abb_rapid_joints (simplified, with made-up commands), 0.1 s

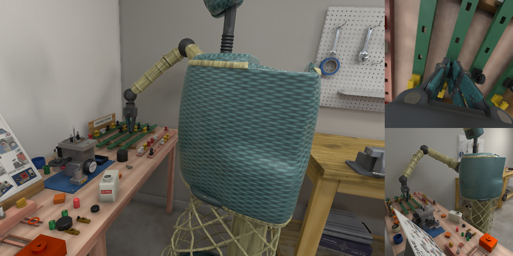R joints 126 35 22 100 -59 -46 -69, 758 -339 78, 0 0 -100, 98 21 0, 9. Torso joints 654. Base. Camera -151 749 529, 36 -88 -29, -91 -40 7
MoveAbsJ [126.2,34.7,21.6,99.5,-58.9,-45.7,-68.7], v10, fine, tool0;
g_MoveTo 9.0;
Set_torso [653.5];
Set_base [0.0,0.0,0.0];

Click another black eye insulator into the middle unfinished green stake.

MoveAbsJ [125.6,34.6,21.5,99.3,-59.0,-45.2,-68.7], v30, fine, tool0;
g_MoveTo 8.6;
